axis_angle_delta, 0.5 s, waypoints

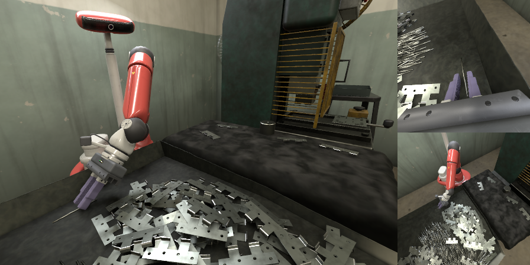R 33 -533 537, -54 -54 -65, -71 71 0, 17. Camera 300 -939 854, 8 94 -34, 99 -10 -3

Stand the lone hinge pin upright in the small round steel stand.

position: 0.2 0.0 0.5; rotation: -0.59 -0.66 -0.46 0.5; gripper: 0.0
